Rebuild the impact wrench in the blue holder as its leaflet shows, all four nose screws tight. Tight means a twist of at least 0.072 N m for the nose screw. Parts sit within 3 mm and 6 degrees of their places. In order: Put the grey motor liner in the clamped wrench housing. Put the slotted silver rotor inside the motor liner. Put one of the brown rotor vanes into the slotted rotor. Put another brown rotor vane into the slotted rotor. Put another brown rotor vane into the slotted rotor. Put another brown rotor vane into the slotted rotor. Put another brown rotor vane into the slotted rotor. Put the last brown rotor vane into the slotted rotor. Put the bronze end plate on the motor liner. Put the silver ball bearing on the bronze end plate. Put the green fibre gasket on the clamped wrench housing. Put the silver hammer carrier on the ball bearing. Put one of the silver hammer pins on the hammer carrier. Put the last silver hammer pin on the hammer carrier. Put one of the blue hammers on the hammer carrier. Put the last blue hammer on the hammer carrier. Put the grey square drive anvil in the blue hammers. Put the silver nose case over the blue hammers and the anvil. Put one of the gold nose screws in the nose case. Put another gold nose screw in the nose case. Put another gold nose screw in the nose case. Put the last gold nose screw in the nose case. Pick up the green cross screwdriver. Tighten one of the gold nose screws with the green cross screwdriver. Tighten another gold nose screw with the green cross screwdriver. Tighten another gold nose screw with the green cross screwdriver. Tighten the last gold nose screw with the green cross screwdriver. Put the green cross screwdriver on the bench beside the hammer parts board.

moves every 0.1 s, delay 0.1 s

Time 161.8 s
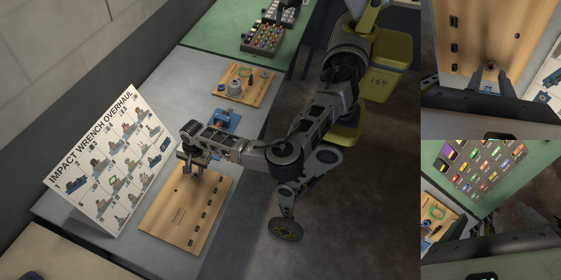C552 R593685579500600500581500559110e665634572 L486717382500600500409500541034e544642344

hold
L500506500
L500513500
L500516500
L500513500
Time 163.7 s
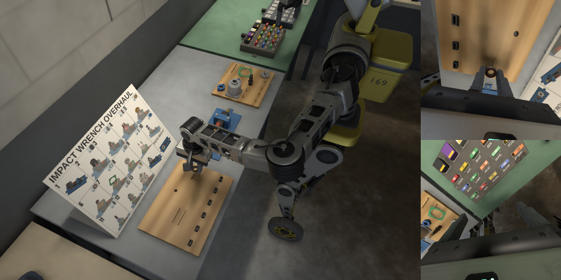C552 R593685579500600500581500559110e665634572 L487711385499600500409500541025e544641344

L515485544e488500510
L516487546e486501512
L516488545
L516488545
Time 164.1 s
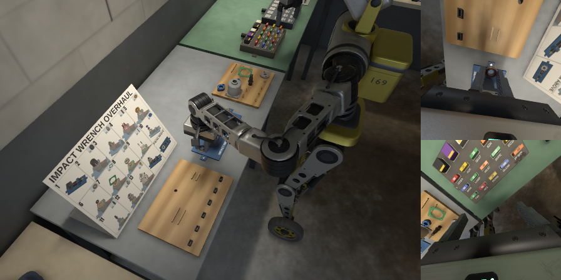C552 R593685579500600500581500559110e665634572 L494704404500600500409500541025e538641349

L515489543
L514492537
L509500525
L505507513
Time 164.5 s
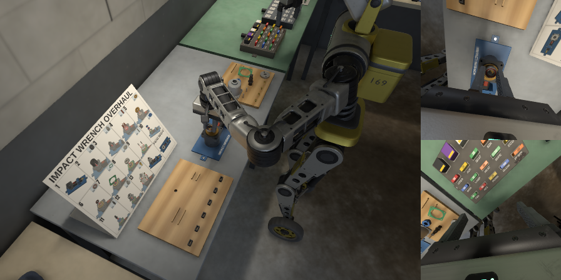C552 R593685579500600500581500559110e665634572 L500700422500600500409500541025e531643357

L502507505
hold
L500501499
hold
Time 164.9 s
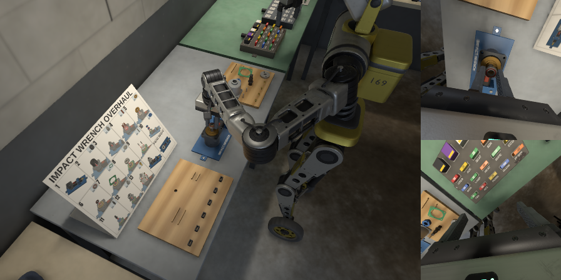C552 R593685579500600500581500559110e665634572 L501702424500600500409500541025e531644358

hold
hold
L500501501
L500502501
L500504501
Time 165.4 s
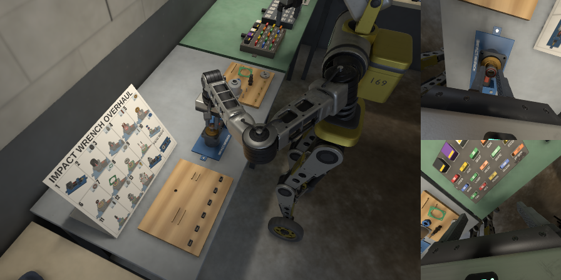C552 R593685579500600500581500559110e665634572 L501703424500600500409500541025e531644358

L500505500
L500505500
L500505500
L500507500
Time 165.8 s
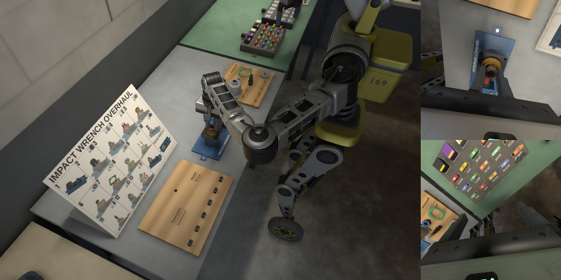C552 R593685579500600500581500559110e665634572 L501705424500600500409500541025e531645358

L500508500
L500505500
hold
hold
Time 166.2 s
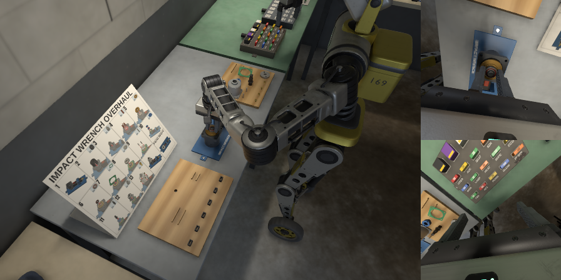C552 R593685579500600500581500559110e665634572 L501707424500600500409500541025e531645358

L500500500500500500515
L500500500500500500506
hold
hold
L500499501
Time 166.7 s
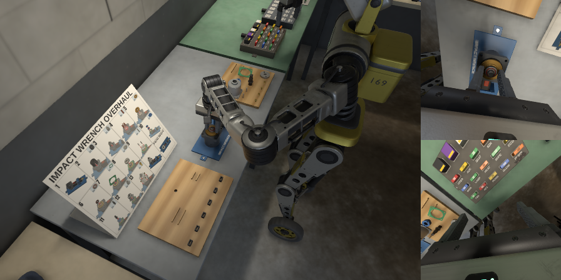C552 R593685579500600500581500559110e665634572 L501707424500600500409500541031e531645358

L502493506
L505488513501499500500
L511492527502498500500
L516497541502498501500
